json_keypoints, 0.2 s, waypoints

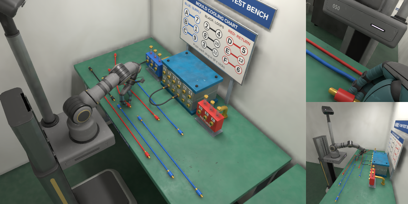R 380 155 21, -6 -39 -92, -99 -7 10, 11, tips 14 28 103, 19 53 105, 5 50 104. Base. Camera -94 -871 1190, 37 59 -72, 84 -54 0
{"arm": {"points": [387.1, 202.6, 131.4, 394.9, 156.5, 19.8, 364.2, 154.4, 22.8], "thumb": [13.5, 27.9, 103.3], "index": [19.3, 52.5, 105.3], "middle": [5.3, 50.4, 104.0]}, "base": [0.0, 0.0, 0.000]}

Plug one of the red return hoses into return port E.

{"arm": {"points": [360.0, 200.6, 217.3, 388.3, 155.8, 109.1, 368.6, 154.5, 106.3], "thumb": [14.4, 40.0, 99.1], "index": [18.3, 44.6, 102.3], "middle": [5.3, 47.4, 103.0]}, "base": [-0.3, 0.4, 0.000]}
